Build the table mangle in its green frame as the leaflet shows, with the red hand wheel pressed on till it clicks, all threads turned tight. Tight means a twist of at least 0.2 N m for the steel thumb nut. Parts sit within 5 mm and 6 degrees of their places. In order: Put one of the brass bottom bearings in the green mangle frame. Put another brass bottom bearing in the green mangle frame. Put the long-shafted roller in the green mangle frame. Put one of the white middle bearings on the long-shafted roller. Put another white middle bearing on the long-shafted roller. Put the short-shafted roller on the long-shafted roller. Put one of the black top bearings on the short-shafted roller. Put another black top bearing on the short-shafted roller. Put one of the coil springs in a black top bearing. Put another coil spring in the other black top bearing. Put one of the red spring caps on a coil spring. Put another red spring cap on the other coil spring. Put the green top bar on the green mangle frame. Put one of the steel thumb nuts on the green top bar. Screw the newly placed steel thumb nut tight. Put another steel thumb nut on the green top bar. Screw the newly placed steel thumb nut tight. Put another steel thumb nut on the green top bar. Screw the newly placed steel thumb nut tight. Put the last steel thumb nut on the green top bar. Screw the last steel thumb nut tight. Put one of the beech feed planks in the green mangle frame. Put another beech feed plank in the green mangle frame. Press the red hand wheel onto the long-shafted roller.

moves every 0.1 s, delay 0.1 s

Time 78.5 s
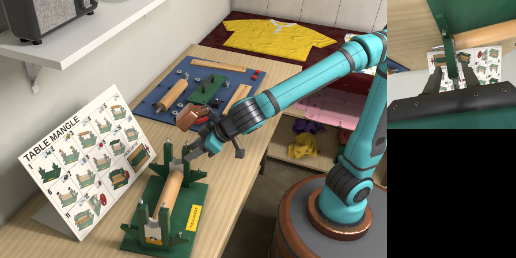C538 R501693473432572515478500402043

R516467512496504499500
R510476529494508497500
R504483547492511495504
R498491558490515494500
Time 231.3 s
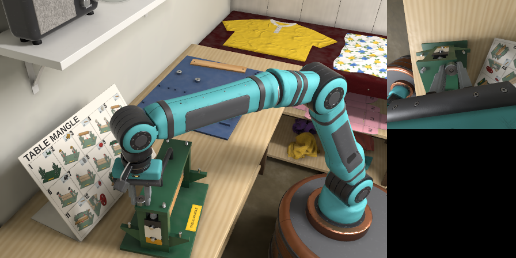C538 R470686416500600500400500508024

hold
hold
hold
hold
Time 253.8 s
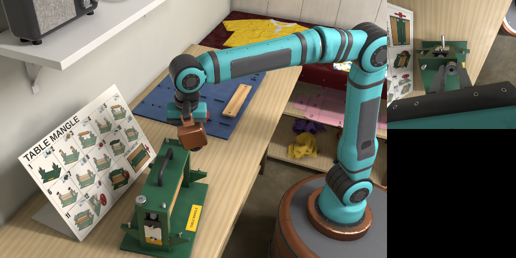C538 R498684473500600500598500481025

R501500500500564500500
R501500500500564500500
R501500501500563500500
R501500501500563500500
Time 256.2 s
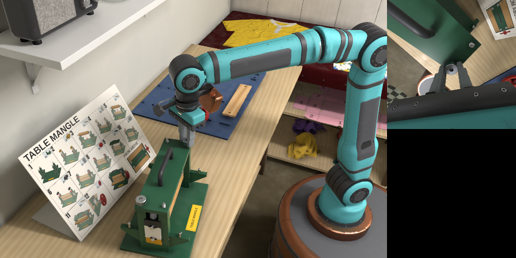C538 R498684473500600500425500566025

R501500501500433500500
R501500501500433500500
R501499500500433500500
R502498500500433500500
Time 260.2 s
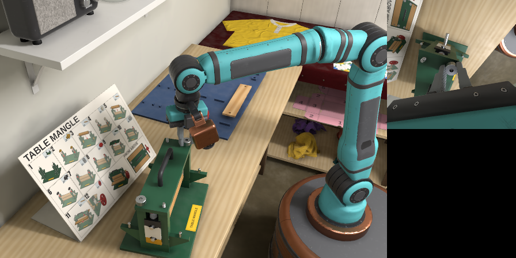C538 R498684473500600500598500521023

R501499500500567500500
R501499500500567500500
R501499500500567500500
R501499500500567500500
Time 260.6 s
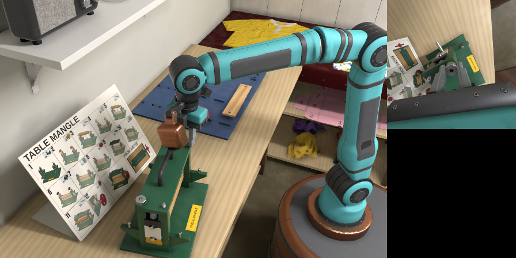C538 R498684473500600500582500443023

R501499500500567500500
R501499500500567500500
R501499500500566500500
R501499501500566500500
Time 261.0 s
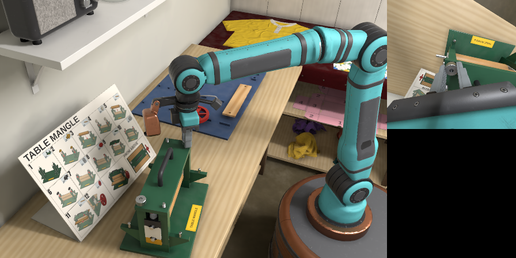C538 R498684473500600500513500401023

R501499501500566500500
R501499501500567500500
R501499501500567500500
R501499501500567500500
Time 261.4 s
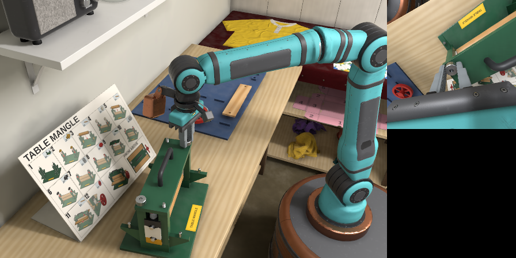C538 R498684473500600500436500423023

R501499501500567500500
R501499501500567500500
R501499501500567500500
R501499501500566500500
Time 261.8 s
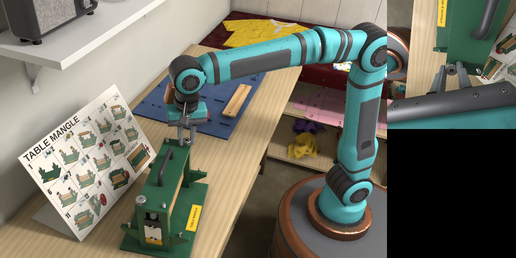C538 R498685473500600500400500495023

R501499501500566500500
R501499501500565500500
R501499501500558500500
R501499501500545500500
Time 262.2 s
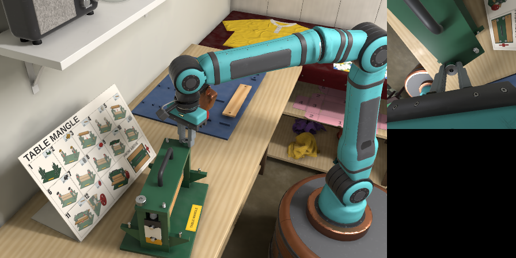C538 R498685473500600500428500569023

R501499501500515500500
R501499501500485500510
R501499501500457500500
R501499501500442500500
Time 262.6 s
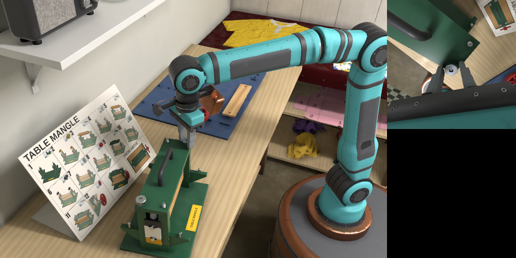C538 R498685473500600500432500573033

R502498500500435500500
R502498500500434500500
R502498500500433500500
R501499500500433500500
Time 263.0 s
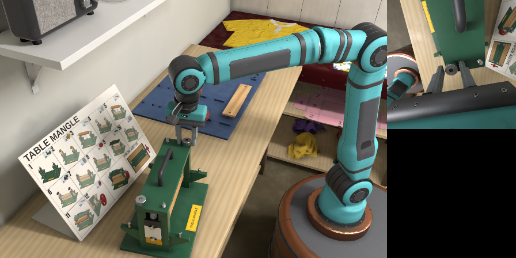C538 R498685473501600500400501501033

R501499501500433501500
R501499501500434501500
R502498501500434501500
R501498500500434500500
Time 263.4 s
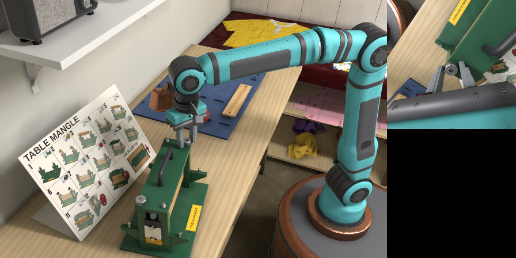C538 R498685473500600501425501434033

R501498500500433500500
R501499501500433500500
R501499501499433500500
R502498501499434500500
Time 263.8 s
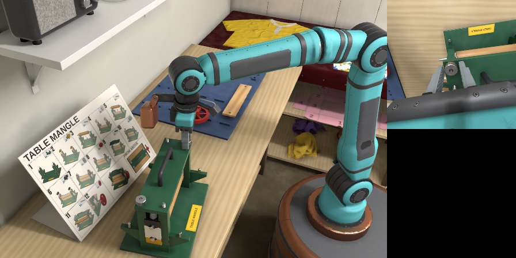C538 R498685473500600501508501400033

R501498500499434500500
R502498500500434500500
R501499500500433500500
R501499501500433500500
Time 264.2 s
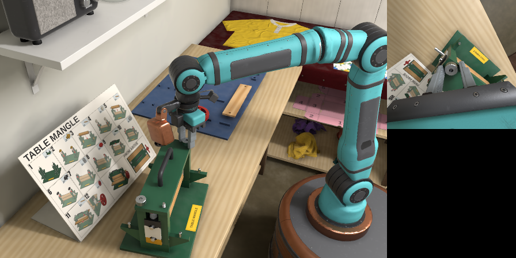C538 R498685473500600500571500430033

R501499501499433500500
R501498501499434500500
R502498501500434500500
R501498501500434500500
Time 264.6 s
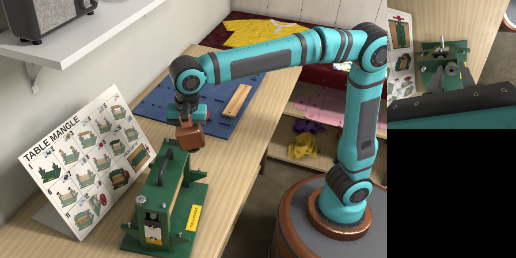C538 R498685473500600500599500515033

R502499500500433500500
R501499500500433500500
R501499500500433500500
R501498501500435500500
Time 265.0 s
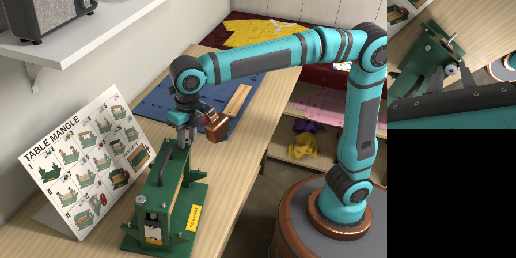C538 R498685473500600499564501577033

R501498501500443500500
R501498501500454500500
R501499501501471500500
hold
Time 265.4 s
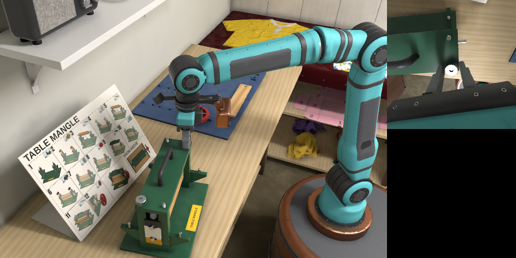C538 R498685473500600499502501600033

hold
R502498500
hold
hold
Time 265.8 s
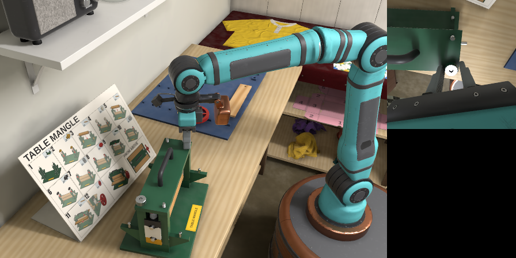C538 R498685473500600500495500600033

hold
R501499501499514500480
R501499501499529500500
R501499501500547500500
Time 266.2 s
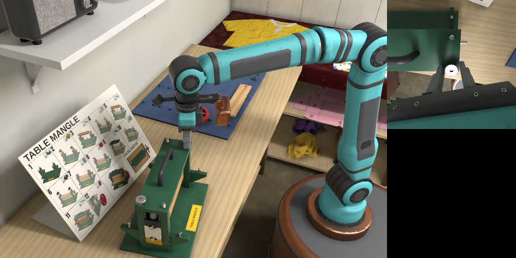C538 R498685473500600500504500600033

R501498500500558500500
R501498500500564500500
R501498500500566500500
R501499500500567500500
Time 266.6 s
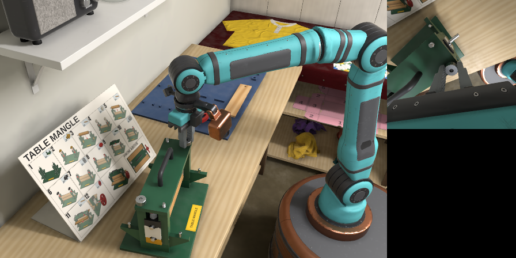C538 R498685473500600500568500574025

R501499500500567501500
R501499500500567501500
R501499500500566501500
R501499500500566501500
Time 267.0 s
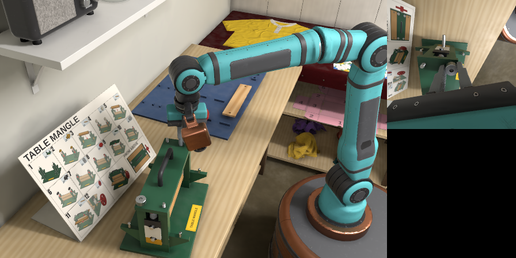C538 R498685473500600500600500500025

R501499500500566501500
R501499500500567501500
R501499500500567501500
R501499500500567501500
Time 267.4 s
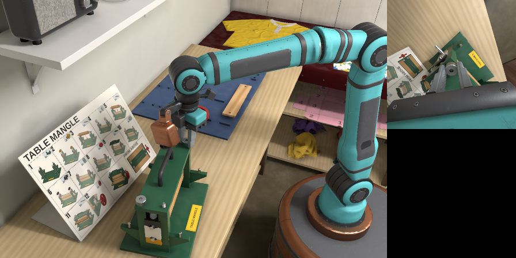C538 R498685473500600500568500427025

R501499501500566500500
R501499501500566500500
R501499501500566500500
R501499500501567500500
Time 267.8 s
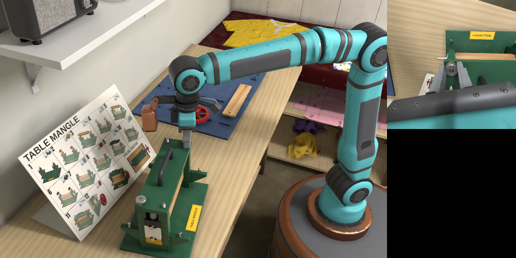C538 R498685473500600500493500400025

R501499500501567500500
R501499500501567500500
R501499501500566500500
R501499501500566500500
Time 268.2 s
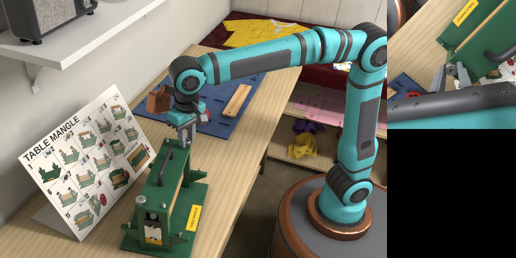C538 R498685473500600500422500438025

R501499501500567500500
R501499501501567500500
R501499501500567500500
R501499501500566499500
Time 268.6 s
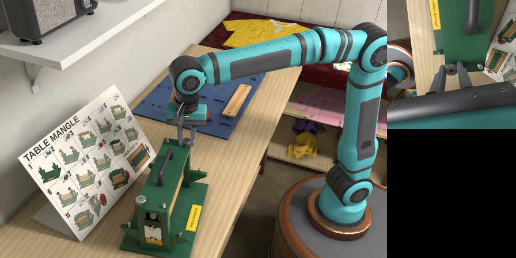C538 R498685473500600500403500526025

R501499501500565500500
R501499501500557500500
R501499501500544500500
R501499501500515500500
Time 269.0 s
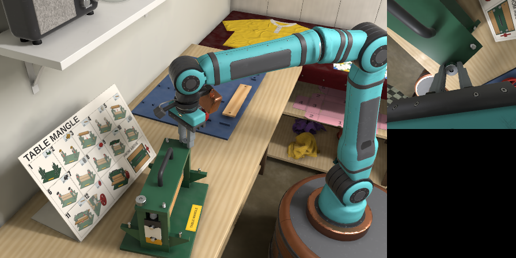C538 R498685473500600500439500579025

R501499501500485500510
R501499501500458500509
R501499501500442500500
R502498500500435500500
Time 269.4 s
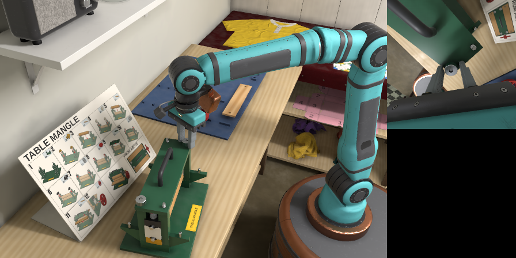C538 R498685473500600500425500566034

R502498500500433500500
R501498500500433500500
R501498501500433500500
R501498501500434500500
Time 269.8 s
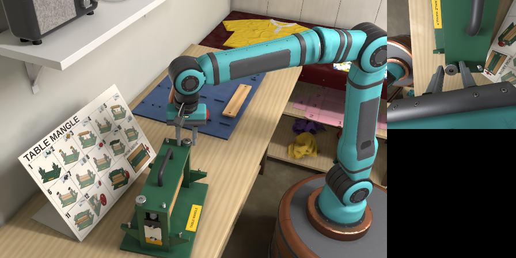C538 R498685473501600500401501490034

R502499500500434501500
R502499500500434501500
R501499500500433500500
R501498501500433500500
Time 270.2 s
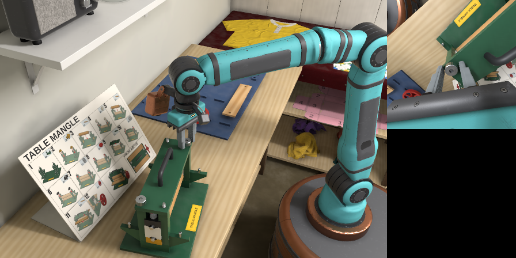C538 R498685473500600501448501414034

R501498501499433500500
R502498501499434500500
R501498501499434500500
R501499500500434500500
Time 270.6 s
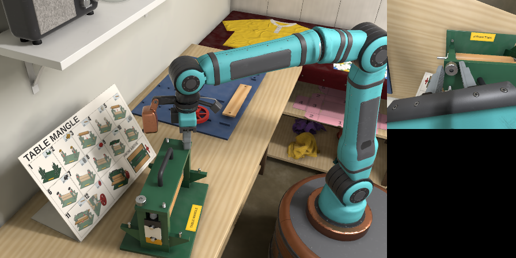C538 R498685473500600500518500402034

R501499500500433500500
R502499500500433500500
R501498501499433500500
R501498501499434500500
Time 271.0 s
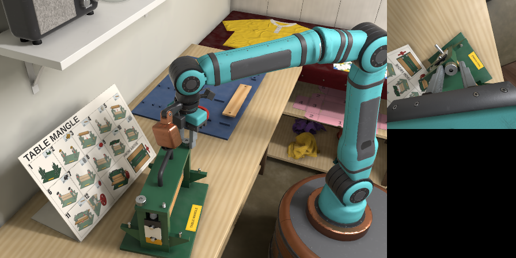C538 R498685473500600501585500447034

R501498501499434500500
R502499501500434500500
R502499501500433500500
R501499501500433500500
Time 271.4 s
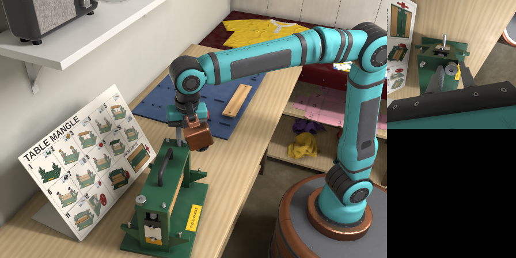C538 R498685473500600500597500526034

R501498500500433500500
R501498500500434500500
R501498500500435500500
R501499501500443500500
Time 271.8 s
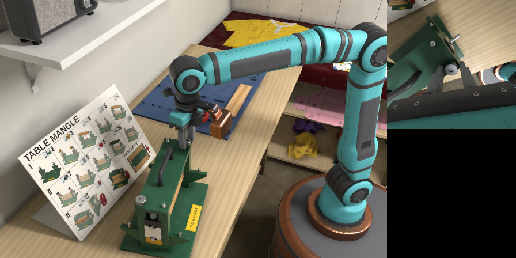C538 R498685473500600499538501593034

R501499501500453500500
R501499501500471500500
hold
hold
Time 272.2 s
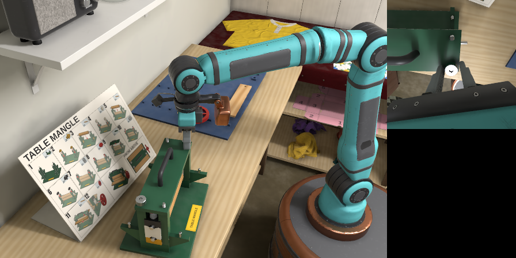C538 R498685473500600499495501600034

hold
R502498500501514500479
R502498500500530500500
R502498501500548500500
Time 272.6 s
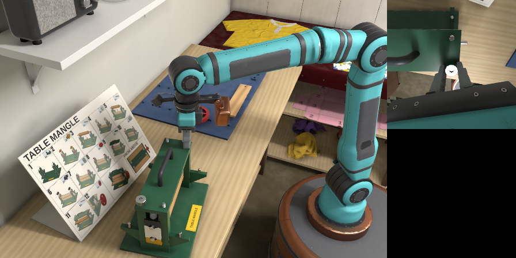C538 R498685473501600500509500600023

R502498501500558500500
R501498501500565500500
R501498500500567500500
R501498500500567500500
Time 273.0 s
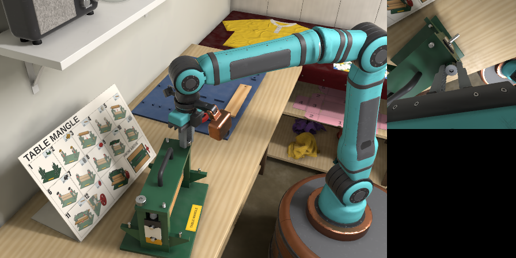C538 R498685473500600500568500574023

R501498500500566500500
R501499500500566500500
R501499500500567500500
R501499500500567500500
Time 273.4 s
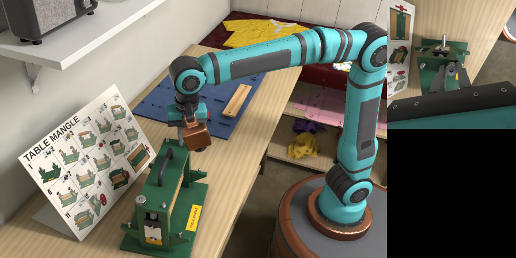C538 R498685473500600500600500490023

R501499500500567500500
R501498500500567500500
R501498500500567500500
R501498500500566500500
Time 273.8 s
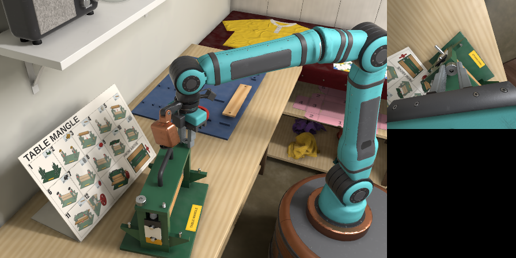C538 R498685473500600500568500426023

R501498500500566500500
R501498500500567500500
R501498501500567500500
R501498501500567500500
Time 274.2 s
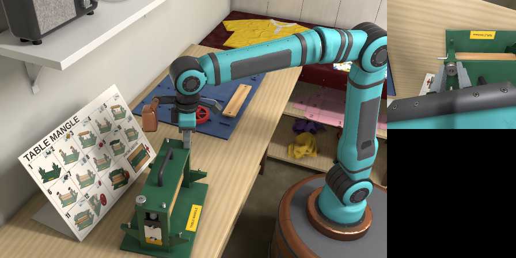C538 R498685473500600500492500400023

R501499501500566500500
R501499501500567500500
R501499501500567500500
R501499501500567500500
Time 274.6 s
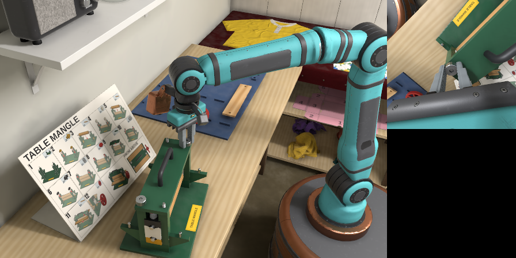C538 R498685473500600501421500438023

R501499501500566500500
R501499501500566500500
R501498501500567500500
R501498501500567500500
